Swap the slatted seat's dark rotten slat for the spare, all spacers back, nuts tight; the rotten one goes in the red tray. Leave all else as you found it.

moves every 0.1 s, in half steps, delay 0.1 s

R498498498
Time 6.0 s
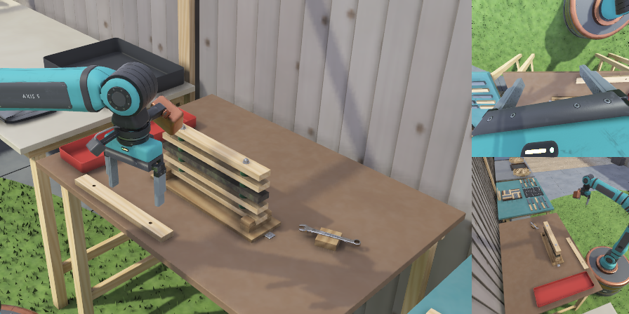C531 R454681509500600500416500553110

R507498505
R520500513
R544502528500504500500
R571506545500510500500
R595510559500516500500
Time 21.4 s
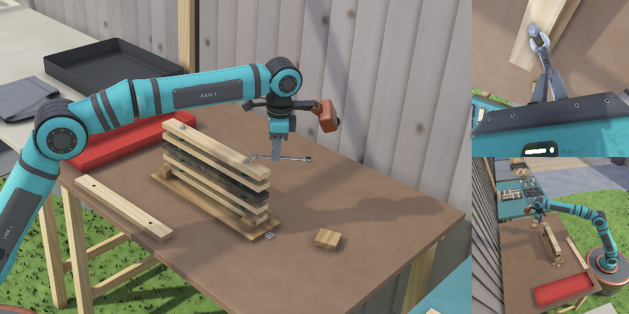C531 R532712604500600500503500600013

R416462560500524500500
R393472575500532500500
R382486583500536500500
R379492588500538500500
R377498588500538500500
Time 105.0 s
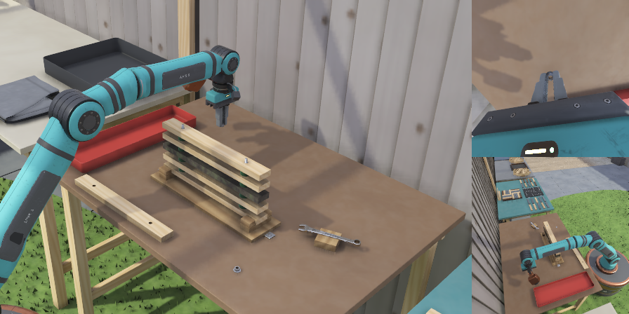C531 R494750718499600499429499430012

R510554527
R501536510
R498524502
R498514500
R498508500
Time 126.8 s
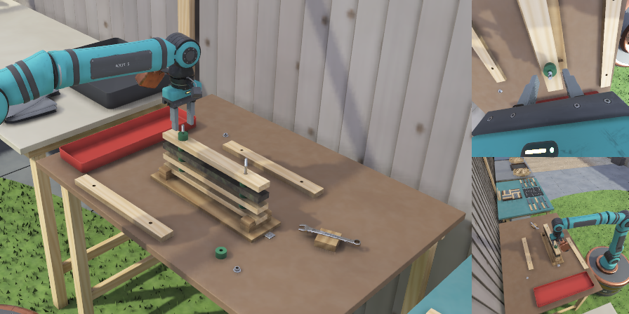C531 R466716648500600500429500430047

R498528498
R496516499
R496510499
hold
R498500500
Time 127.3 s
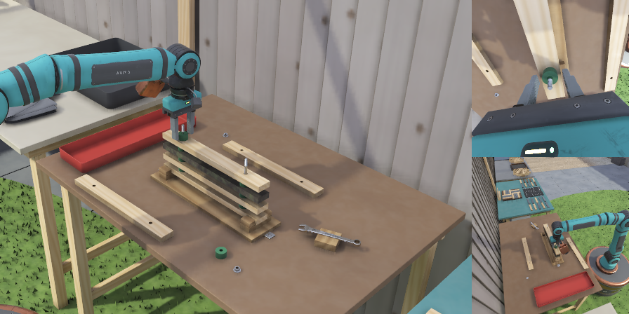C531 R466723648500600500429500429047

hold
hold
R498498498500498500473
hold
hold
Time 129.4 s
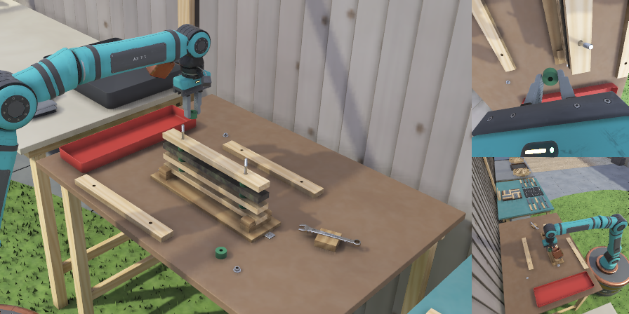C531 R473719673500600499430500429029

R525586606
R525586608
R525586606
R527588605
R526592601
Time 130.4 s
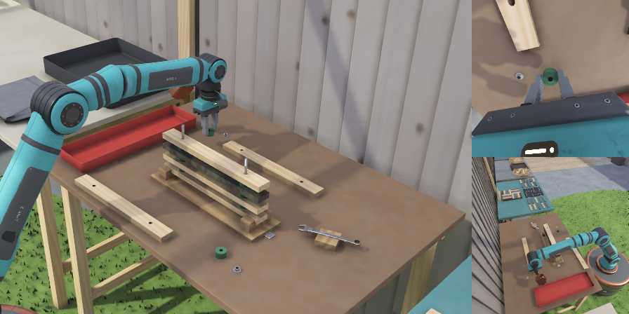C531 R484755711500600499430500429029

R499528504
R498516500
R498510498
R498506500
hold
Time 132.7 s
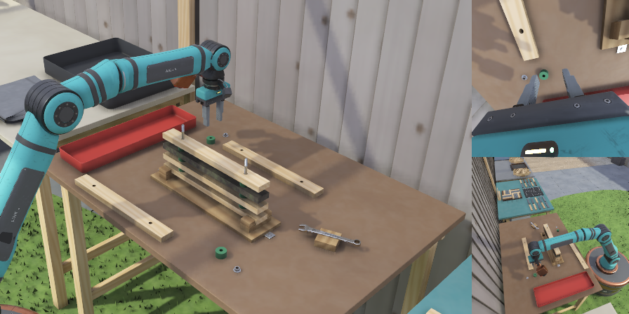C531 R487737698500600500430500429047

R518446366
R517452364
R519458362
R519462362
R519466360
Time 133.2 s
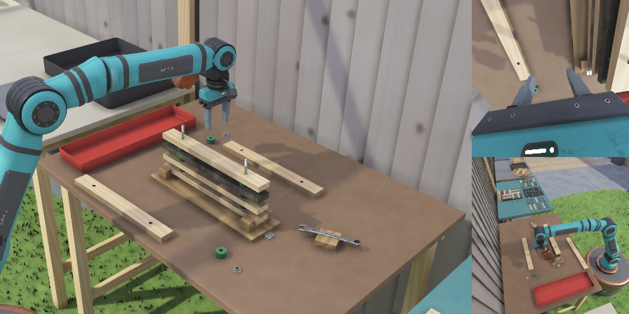C531 R491726670500600501430500429062

R519472360
R519474358
R519478358
R521482358
R519490360
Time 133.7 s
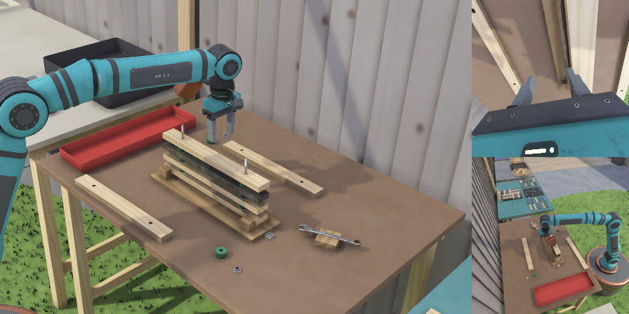C531 R495720641500600501430500429062

R517506376
R512524397
R507534434
R503540467
R501534490
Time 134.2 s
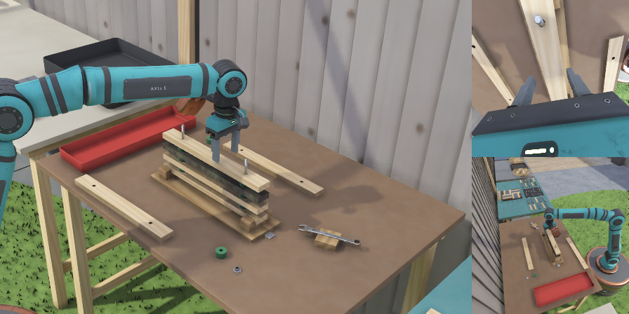C531 R498722618500600501430500429062

R498524498
R496514501
R496508501
hold
hold
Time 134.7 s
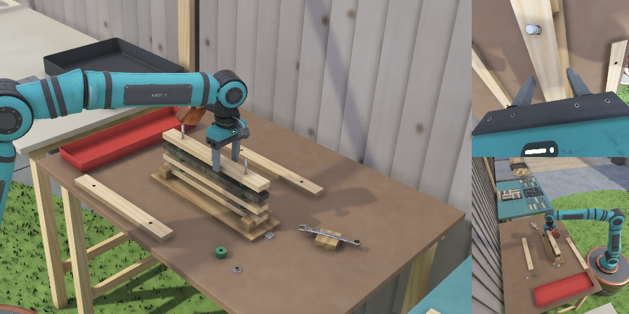C531 R499728616500600500430500429062

hold
hold
R498496498500500500473
hold
hold
hold
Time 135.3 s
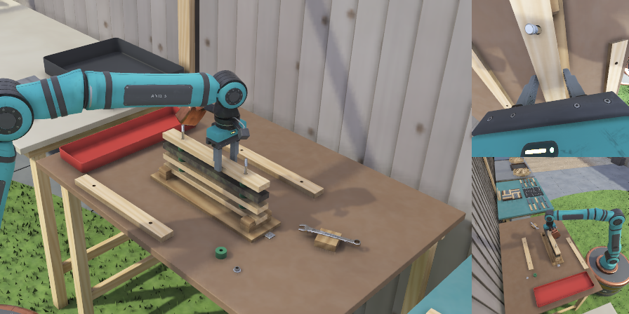C531 R499728616500600500430500429043

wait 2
R498490500
R498476500
R496458501
R496442499
R496432499
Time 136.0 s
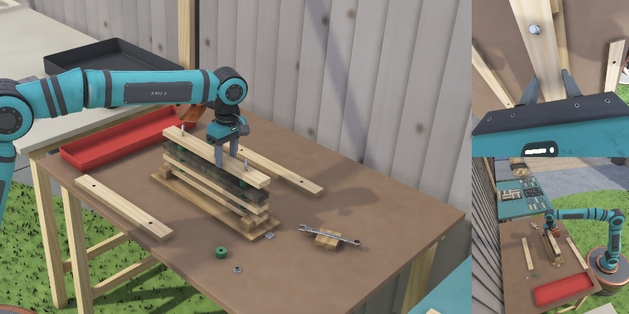C531 R499725616500600500430500429043

R498428498
R498436500
R498448500
R498462500
R498472500
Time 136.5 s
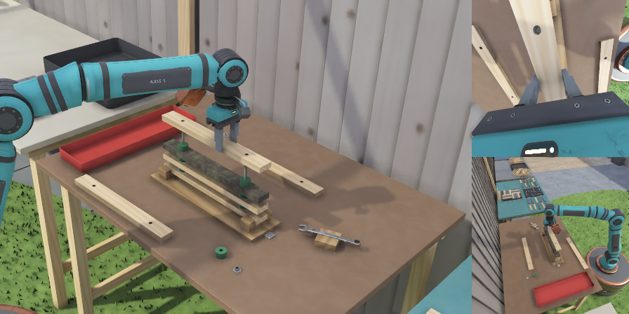C531 R499713616500600500430500429043

R498478498
R496484499
R496488499
hold
hold
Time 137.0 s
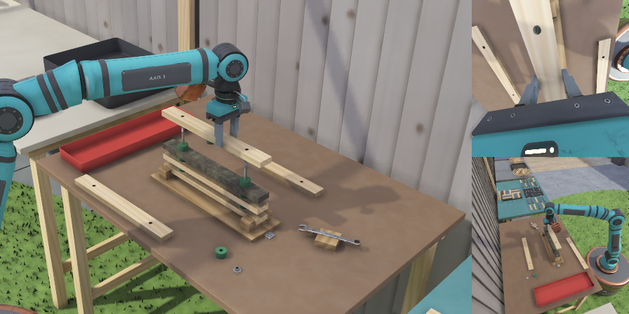C531 R499709616500600500430500429043

hold
R501482504
R507474509
R526484529
R545510548
R562544566
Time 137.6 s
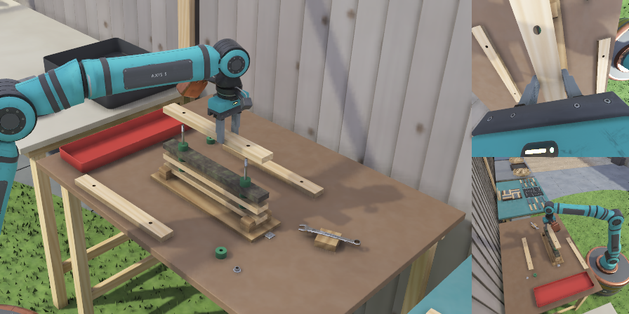C531 R500707618500600500430500429043

R571570575
R571586575
R567598573
R562606566
R555614559
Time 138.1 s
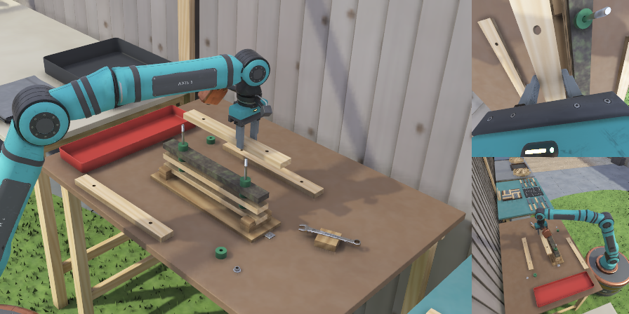C531 R516723634500600500430499429043

R547622550
R538626541
R526624531
R515616520
R505592509
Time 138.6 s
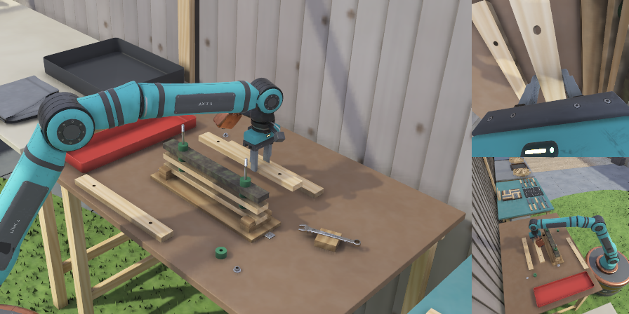C531 R525747642500600500430500429043

R501566504
R498540500
R498524500
R498514498
R498508498
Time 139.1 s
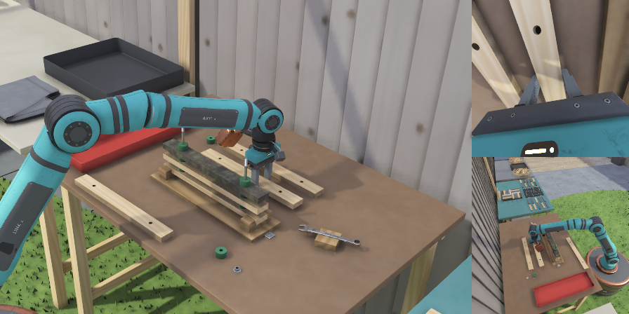C531 R526761644500600500430500429043

hold
hold
hold
R498498500500500500519
hold
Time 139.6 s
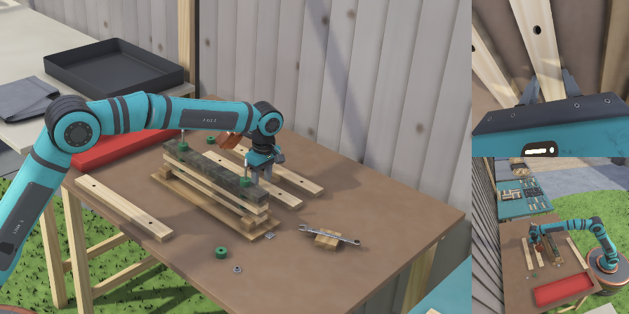C531 R526763644500600500430500429044

hold
hold
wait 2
R498480498
R498458498
R497424496
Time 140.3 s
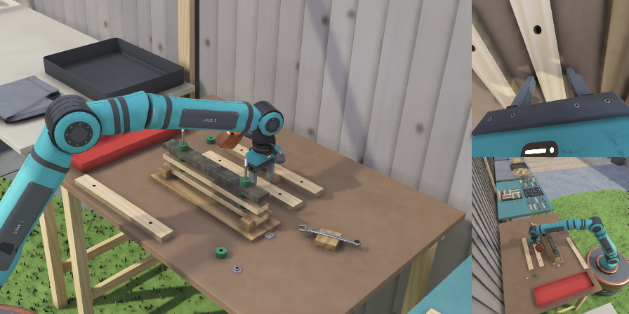C531 R526761644500600500430500429062

R497398494
R494374489
R491362481
R488360469
R484364456500500500484
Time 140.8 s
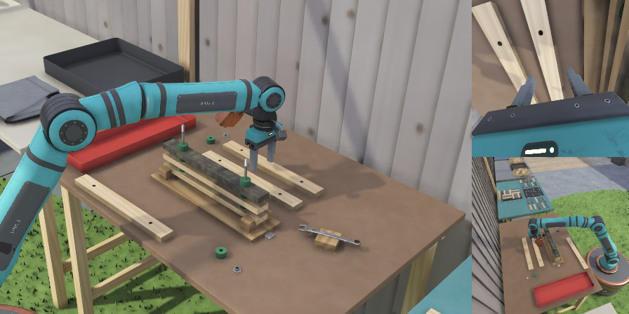C531 R525737641500600500430500429062

R480372440
R473378425
R469392407
R465410394
R459430382
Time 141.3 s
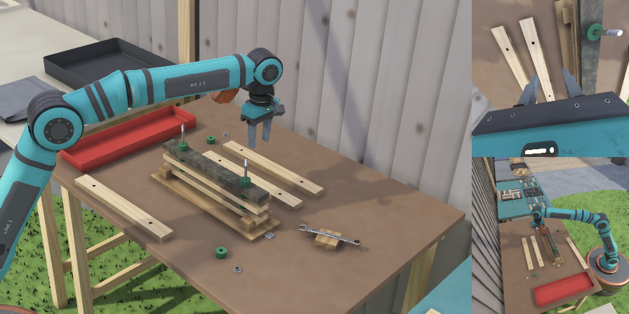C531 R521715628500600501430500429046

R459452377
R460480384498502498500
R466512402
R477548437
R487574467
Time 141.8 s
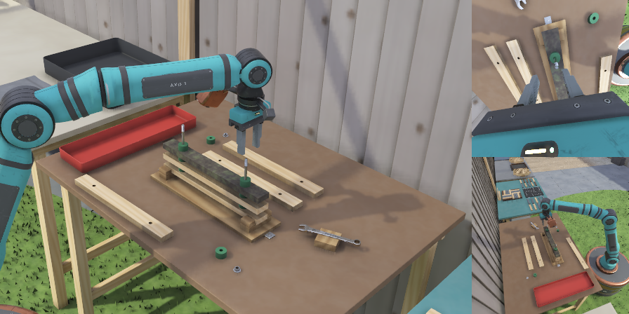C531 R513710605500600500429500429046

R494588489
R497590496
R496576499
R496558499
R496538501
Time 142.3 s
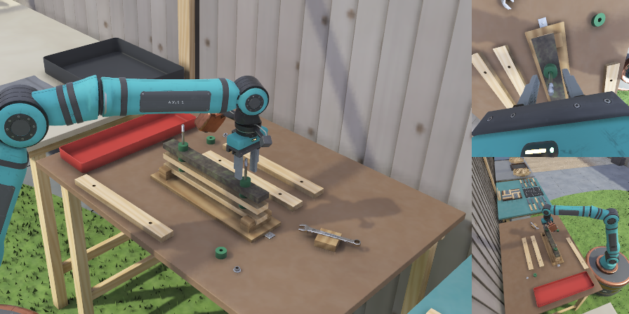C531 R512728602500600500429500429046

R498524500
R498514500
hold
R498502498
hold
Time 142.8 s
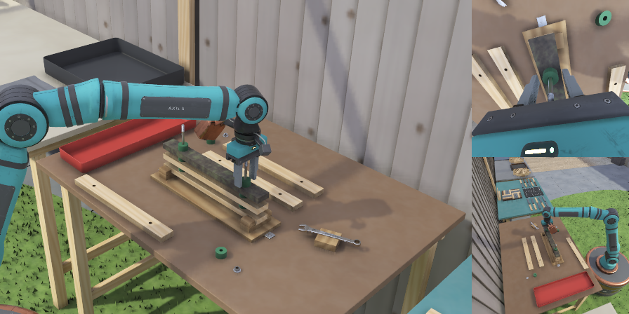C531 R512732602500600500429500429046

hold
R498498500500500500474
hold
hold
hold
R496488499
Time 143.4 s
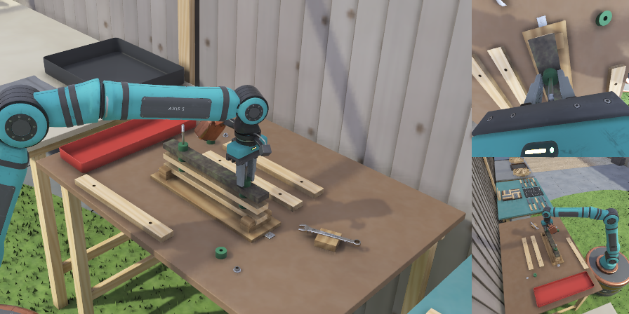C531 R513732602500600500429500429029

R496474499
R496450499
R498428500
R498412500
R498404500
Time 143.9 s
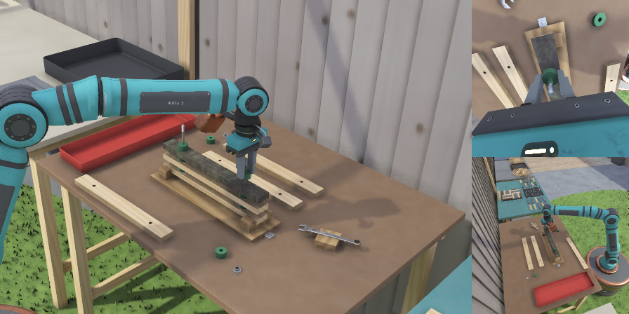C531 R512723602500600500429500429029

R498402498
R498402498
R493418493
R482446484
R468488470
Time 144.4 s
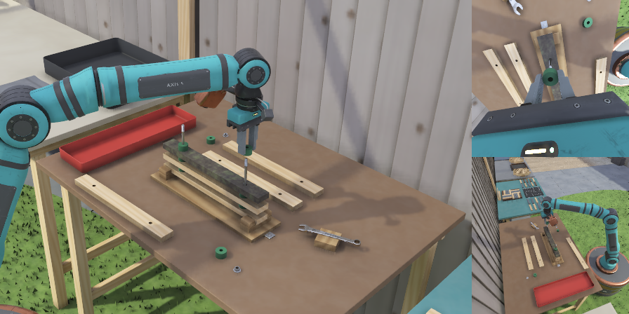C531 R512706602500600500429500429029

R453530456
R444564445
R439586438
R437598436
R437604438
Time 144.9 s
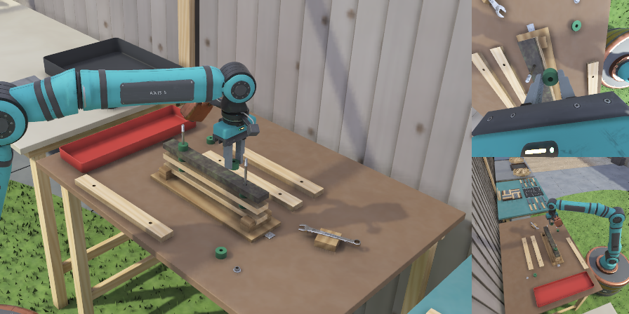C531 R503716592500600500429500429029

R437608440
R439610442
R444612443
R448614449
R455612456
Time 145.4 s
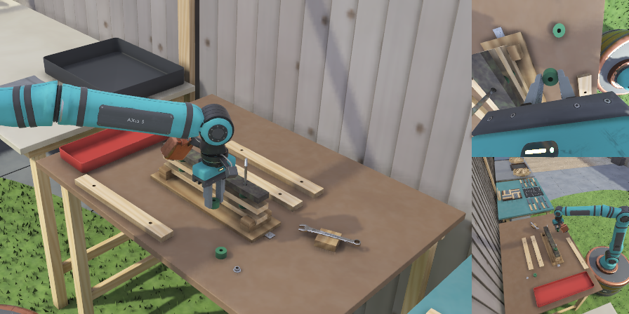C531 R490741580501600500429500429029

R465606467
R475590479
R486566488
R493544495
R495526497
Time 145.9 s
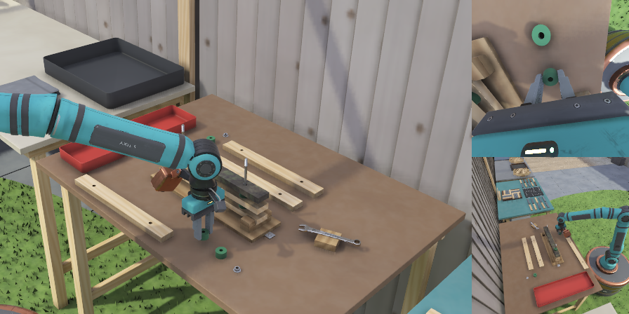C531 R485759575500600500429500429029

R498518498
R498510498
R498504500
R498500500
hold
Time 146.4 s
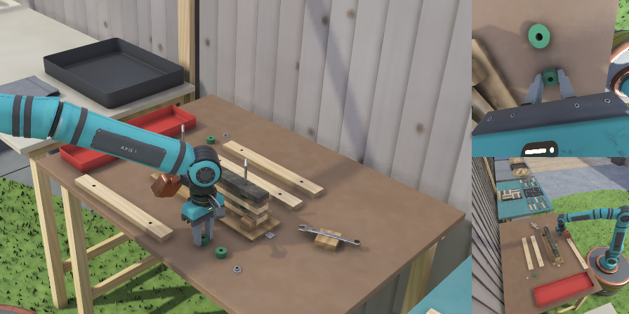C531 R485762575500600500429500429029

hold
R498498500500500500518
hold
hold
R498496498
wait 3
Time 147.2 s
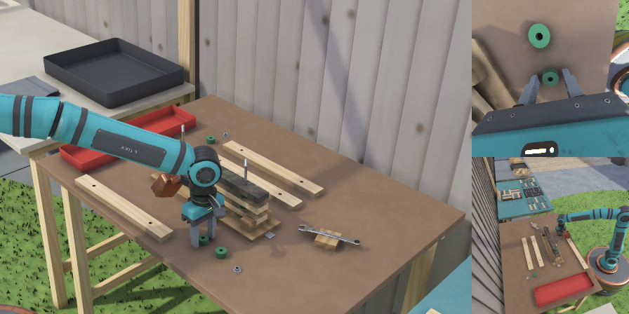C531 R485762575500600500429500429047

R498480500
R497460505
R491434523
R485416549
R477406578
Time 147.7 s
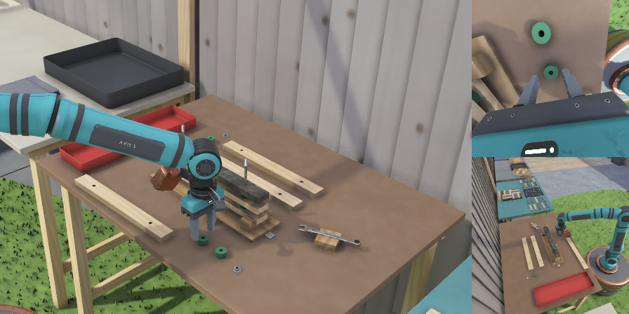C531 R485756577500600500429500429047

R471406599
R467410612
R466416616
R466420618
R466422620
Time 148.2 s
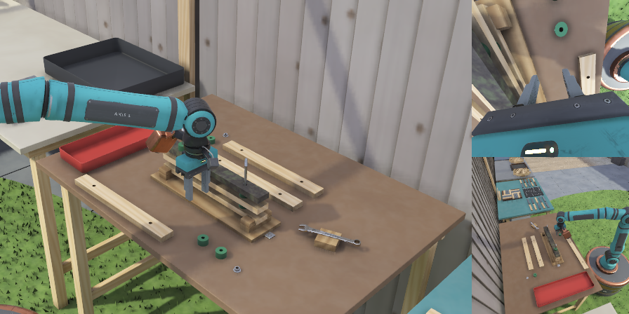C531 R479736600500600499429500429047

R464422620
R464420620
R464420620
R466422620
R465426622
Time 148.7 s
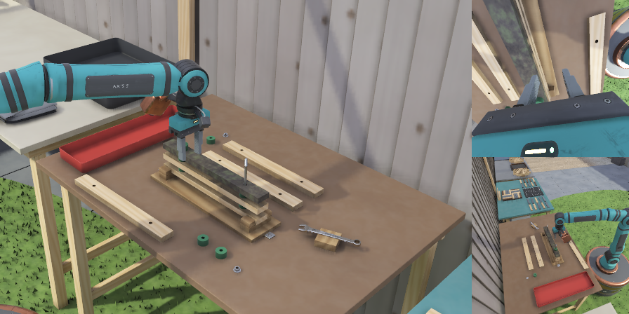C531 R473722623500600499429500429047

R464430620
R467448612
R473474595
R481514563
R488552532
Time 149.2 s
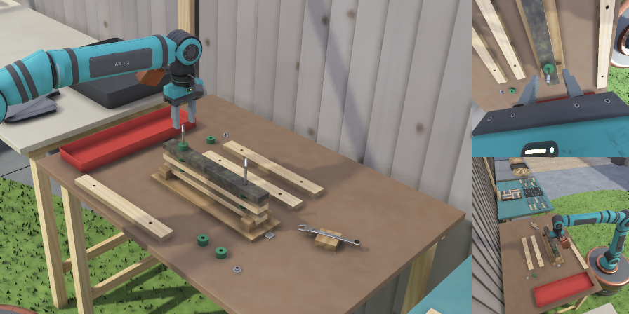C531 R467711646500600499429500429047

R493578511
R496590503
R496578501
R498562498
R498540498
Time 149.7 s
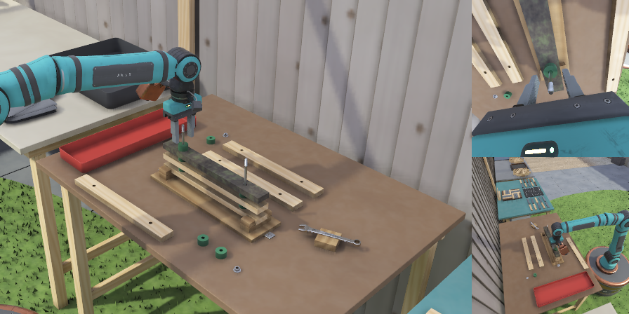C531 R466727649500600499429500429047

R498528498
R498516500
R496508501
hold
R496500499
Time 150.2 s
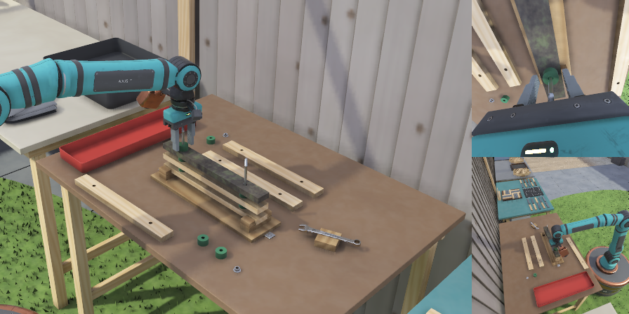C531 R466732649500600500429500429047

R498498498
hold
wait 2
R498498500502500500473
hold
hold
